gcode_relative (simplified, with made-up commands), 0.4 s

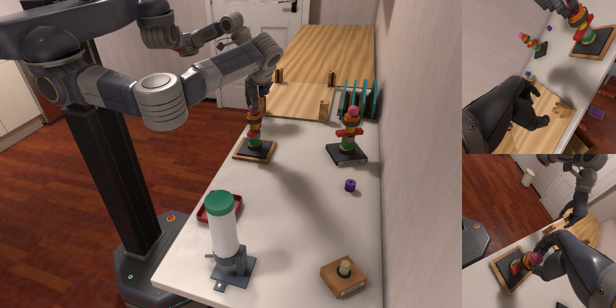R 451 104 171, 0 -1 -100, -47 88 -1, 22, tips 15 29 124, 24 66 125, 6 66 125, -10 40 62, -21 39 56. L 403 360 153, 9 19 -98, -90 43 0, 30, tips 15 -16 125, 15 -78 126, 6 -43 74, -10 -40 66, -22 -39 59. Base. Camera 718 -700 609, -33 74 -59, 93 36 -8

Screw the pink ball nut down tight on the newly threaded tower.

T1 G91 G1 X-0.4 Y-0.2 Z0.8 A-0.2 B0.0 C-37.5 S6.9
T1 M100 (thumb) -1.2 -1.8 0.8
T1 M100 (index) 0.0 0.8 0.8
T1 M100 (middle) 0.7 1.2 0.8
T1 M100 (ring) 0.1 -0.1 -2.5
T1 M100 (little) -0.5 -0.2 -1.4
T2 G91 G1 X0.0 Y0.0 Z0.0 A0.0 B0.0 C0.0 S30.1
